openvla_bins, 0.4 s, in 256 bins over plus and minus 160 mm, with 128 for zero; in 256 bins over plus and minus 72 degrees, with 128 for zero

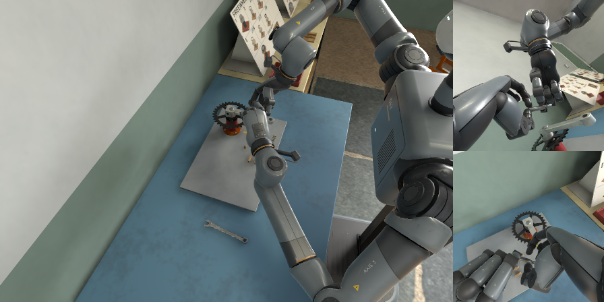R 102 -112 944, -24 95 21, -36 -28 89, 8, tips 17 29 108, 25 63 109, 6 44 73, -13 40 65. L 75 -112 926, -23 -33 92, 15 92 37, 0, tips 17 -36 107, 25 -54 110, 6 -45 63, -14 -42 56. Camera 1682, -3 -61 -79

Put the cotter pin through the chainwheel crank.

130 120 127 128 128 128 28 128 127 128 128 130 128 128 128 128 128 128 128 128 128 128 128 128 128 0 128 128 128 128 128 128 128 128 128 128 128 128
